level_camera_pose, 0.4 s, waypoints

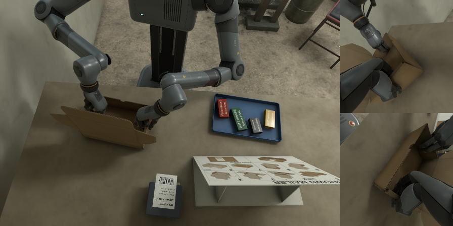R -294 874 415, -59 78 -21, 77 46 -44, 13, tips 17 35 120, 25 63 123, 6 66 123, -14 43 57. L -55 880 355, -3 94 -33, 99 -2 -16, 4, tips 15 -33 122, 24 -53 123, 6 -54 122, -14 -43 56. Base. Camera 921, 4 90 43, 100 -5 0
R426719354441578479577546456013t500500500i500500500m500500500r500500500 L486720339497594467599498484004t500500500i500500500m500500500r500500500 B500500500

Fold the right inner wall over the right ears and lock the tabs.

R427720353451583475584537460000t501514497i500495498m500493497 L486722339497595469599497484001t504483494i499508497m500507497
